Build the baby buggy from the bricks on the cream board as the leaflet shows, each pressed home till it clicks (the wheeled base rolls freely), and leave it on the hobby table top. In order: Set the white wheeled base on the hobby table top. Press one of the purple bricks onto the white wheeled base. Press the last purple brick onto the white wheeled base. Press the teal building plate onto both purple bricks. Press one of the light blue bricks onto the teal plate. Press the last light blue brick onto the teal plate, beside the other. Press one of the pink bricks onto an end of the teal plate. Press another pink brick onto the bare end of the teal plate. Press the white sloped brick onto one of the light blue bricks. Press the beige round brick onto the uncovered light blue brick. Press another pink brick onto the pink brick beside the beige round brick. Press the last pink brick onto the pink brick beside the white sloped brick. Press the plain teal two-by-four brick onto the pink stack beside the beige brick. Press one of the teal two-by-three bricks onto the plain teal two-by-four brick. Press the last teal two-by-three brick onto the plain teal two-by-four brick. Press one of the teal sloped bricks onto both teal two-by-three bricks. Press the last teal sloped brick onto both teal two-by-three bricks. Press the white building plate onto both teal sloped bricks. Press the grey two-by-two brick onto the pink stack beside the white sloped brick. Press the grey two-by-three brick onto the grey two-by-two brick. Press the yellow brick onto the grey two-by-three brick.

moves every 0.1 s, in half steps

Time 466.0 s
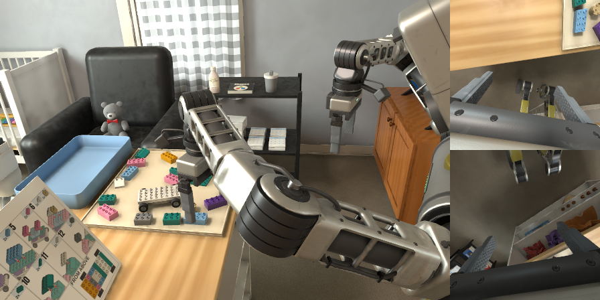C528 R568609457500600500447500415110e622567503 L484616406500600500553500585110e512573341

hold
R500496500 L500496500
R500488500e500488500 L500488500e500488500
R500476500e500474500 L500476500e500474500
R500464500e500462500 L500464500e500462500
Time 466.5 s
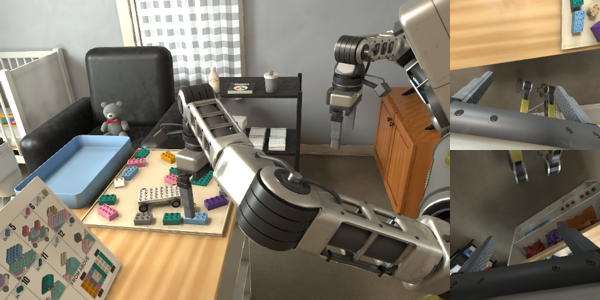C528 R568605457500600500447500415110e622564503 L484612406500600500553500585110e512570341

R500456500e500458500 L500456500e500458500
R500446500e499454498 L500446500e501454502
R500450500e499456498 L500450500e501454502
R500456500e500458500 L500456500e500458500
R500460500e500458500 L500460500e500458500
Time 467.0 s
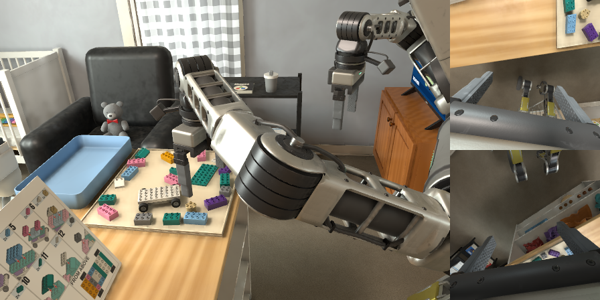C528 R568593457500600500447500415110e622552503 L484600406500600500553500585110e512559341

R500460500e500458500 L500458500e500458500
R500458500e500458500 L500458500e500458500
R500458500e500458500 L500458500e500458500
R500458500e500458500 L500458500e500458500
R500458500e500458500 L500458500e500458500
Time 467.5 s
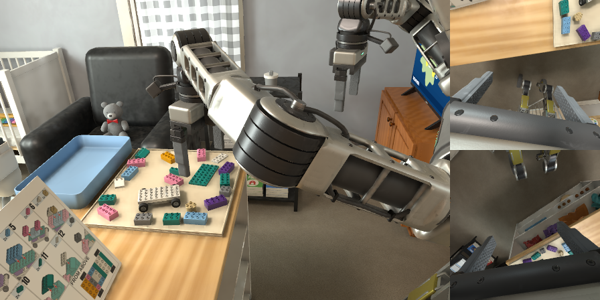C528 R568581457500600500447500415110e622541503 L484588406500600500553500585110e512547341

R500458500e500458500 L500460500e500458500
R500458500e500458500 L500460500e500458500
R500460500e500458500 L500458500e500458500
R500460500e500458500 L500458500e500458500
R500460500e500460500 L500460500e500460500
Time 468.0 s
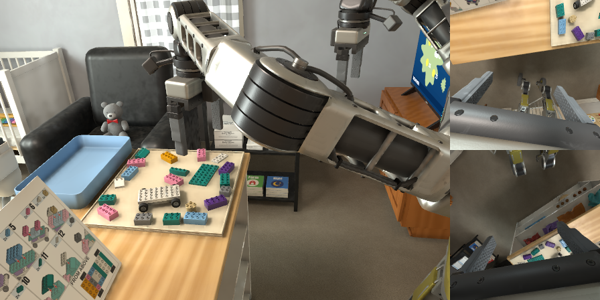C528 R568570457500600500447500415110e622530503 L484577406500600500553500585110e512536341

R500464500e501462502 L500464500e499462498
R500474500e499464503 L500474500e497466497
R500488500 L500486500e497480499
Le500494500
hold
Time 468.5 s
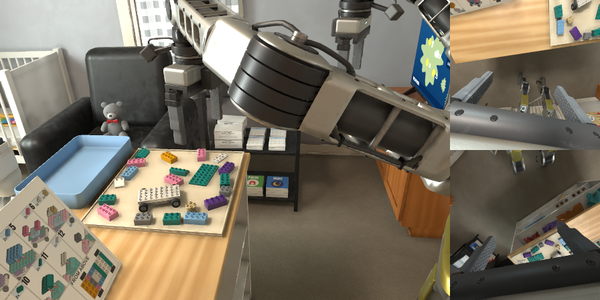C528 R568566457500600500447500415110e622523503 L484573406500600500553500585110e512529341

hold
hold
R500498500
L500500500 B502500497
B506500491
B511500482
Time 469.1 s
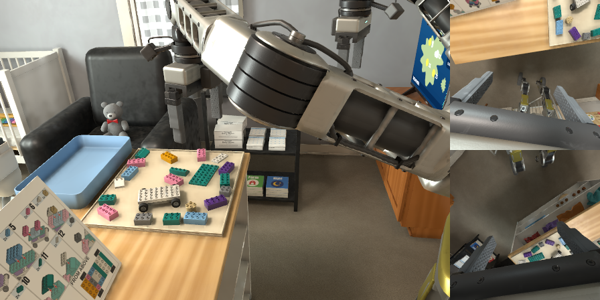C528 R568566458500600500446500416110e622523504 L483572408500600500553500585110e510529343

B517500472
L499500504 B523499462
R501500502 B528499454
B533498447
R501500502 B537498440
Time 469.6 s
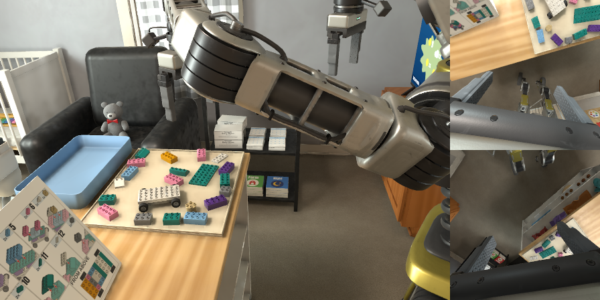C528 R568566472500600500435500424110e629523509 L477572435500600500565500576110e495529367

B541497433
B544497428
L501500504 B546497424
B548497421
B550496418
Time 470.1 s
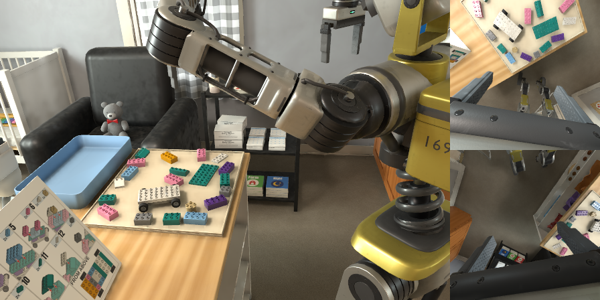C528 R574566497500600500417500445110e643523517 L477572487500600500583500556110e475529416

B551496417
B551496417
B550496418
B548496420
B546497424
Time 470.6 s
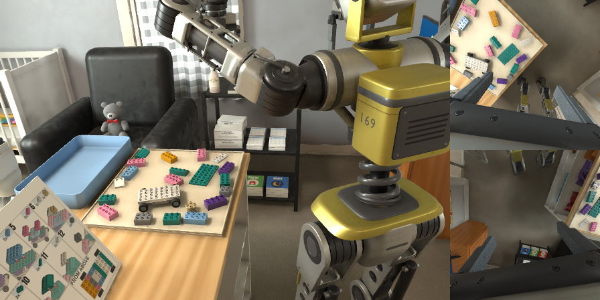C528 R589566523500600500404500472110e660523521 L493573543500600500596500528110e470529475

B544497428
B541497433
B537498439
B532499447
B527499454
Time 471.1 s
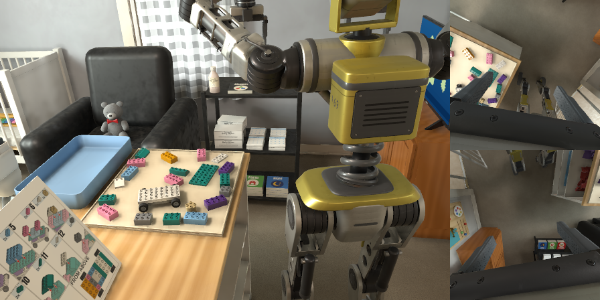C528 R606566539500600500400500496110e674523521 L517573581500600500600500504110e479529521

L497500497 B523499462
B518499471
B512500481
B506500491
R497498497 L497498497 B501500499
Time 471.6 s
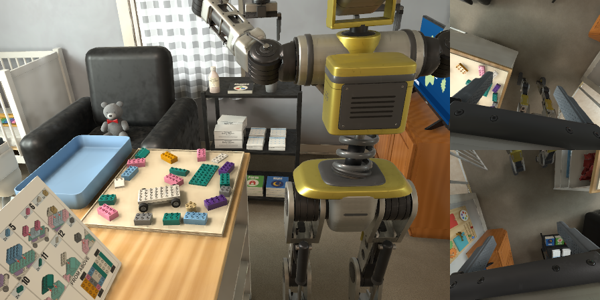C528 R614566545500600500400500506110e680523519 L529573595500600500600500495110e485529539

B499500505
B500500510
B501500515
B501500520
L497500499 B500500525
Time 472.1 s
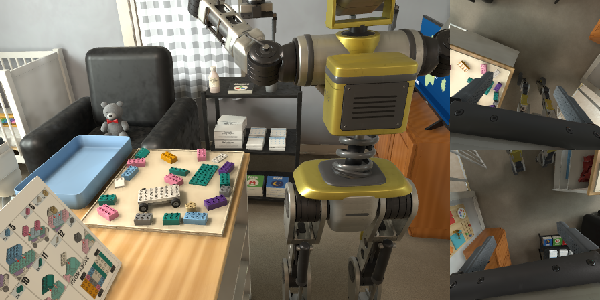C528 R610566546500600500400500501110e678523524 L524573592500600500600500499110e482529534

R498500501 B500500530
B500500535
B500500539
B500500544
B501500548
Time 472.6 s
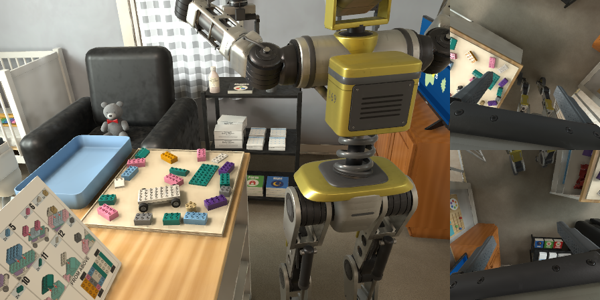C528 R599566550500600500401500488110e669523537 L507572584500600500599500512110e474529521

B501500552
B500500556
B500500560
L499500498 B500500564
B501500567
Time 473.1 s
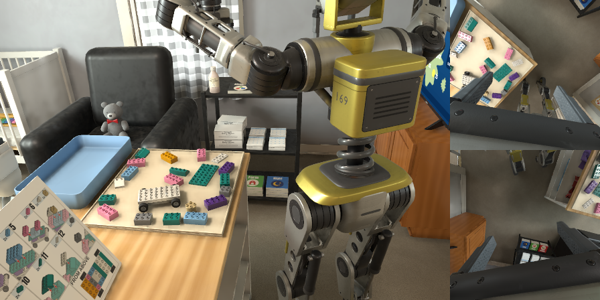C528 R581566553500600500406500467110e652523555 L484572566500600500594500533110e464529498

B501500571
L499500498 B501500574
B500500576
R499500498 B500500578
B500500581
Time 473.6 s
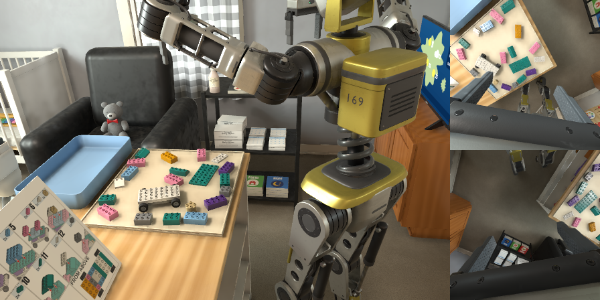C528 R557566551500600500418500443110e625523573 L460573537500600500582500558110e460530466

B501500583
B501500584
B501500586
B500500587
B500500588
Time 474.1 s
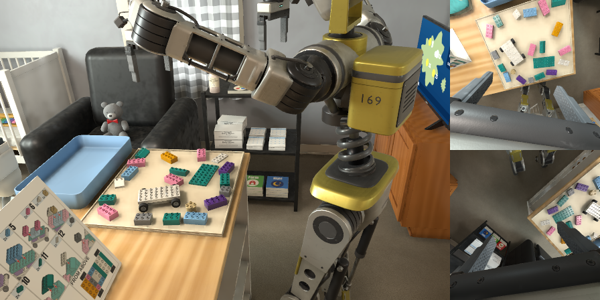C528 R532566541500600500440500420110e589523583 L444573498500600500560500580110e466530430

B500500588
B501500588
B501500588
B501500588
B500500588
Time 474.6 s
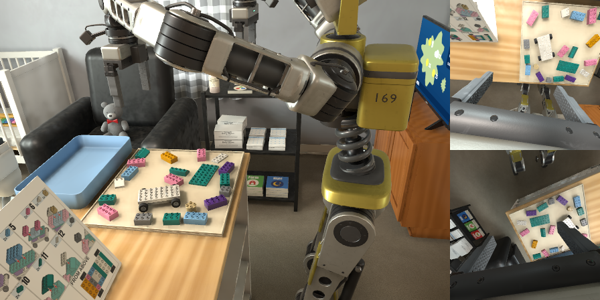C528 R510566523500600500469500405110e551523581 L441573453500600500530500595110e484530396

B500500587
B501500585
B501500583
B501500582
B500501580
